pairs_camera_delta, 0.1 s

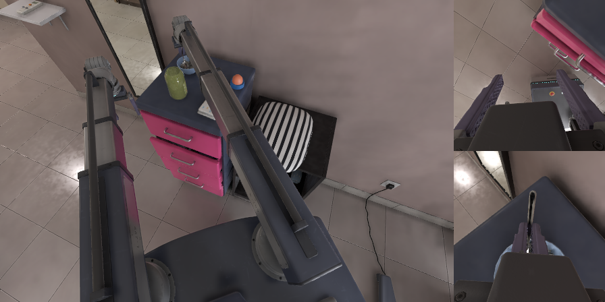R -232 -508 1069, -21 1 98, 92 -33 20, 6. L -432 -158 900, 0 52 85, 95 -26 16, 80. Camera 708, 0 -52 -85

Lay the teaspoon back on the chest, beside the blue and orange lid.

R: position x=+1 y=-6 z=-8 rotation rx=+3.8 ry=-2.1 rz=-0.2 grip=-6 | L: position x=+0 y=+0 z=+0 rotation rx=+0.1 ry=+0.0 rz=+0.0
